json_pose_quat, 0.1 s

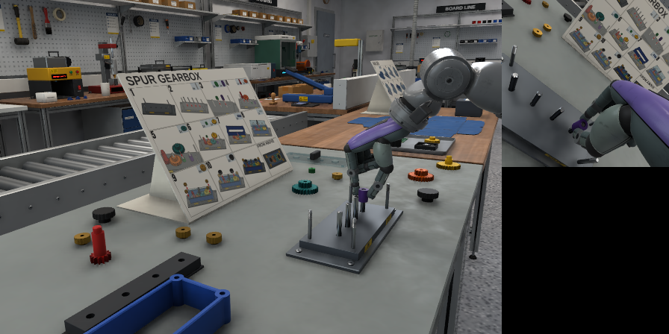R 512 375 908, 0 0 -100, 94 35 0, 0, tips 16 35 122, 16 61 122, 7 33 70, -8 28 64, -17 31 56. Base. Camera 78 961 1137, 77 -59 -25, -61 -79 -2
{"arm": {"position": [0.512, 0.375, 0.908], "rotation": [0.000, -0.572, -0.820, 0.000], "gripper": 0.000, "thumb": [0.016, 0.035, 0.122], "index": [0.016, 0.061, 0.122], "middle": [0.007, 0.033, 0.070], "ring": [-0.008, 0.028, 0.064], "little": [-0.017, 0.031, 0.056]}, "base": [0.000, 0.000, 0.000]}

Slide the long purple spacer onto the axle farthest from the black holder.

{"arm": {"position": [0.511, 0.375, 0.902], "thumb": [0.018, 0.049, 0.117], "index": [0.017, 0.052, 0.120], "middle": [0.007, 0.032, 0.071], "ring": [-0.008, 0.028, 0.063], "little": [-0.017, 0.031, 0.057]}}
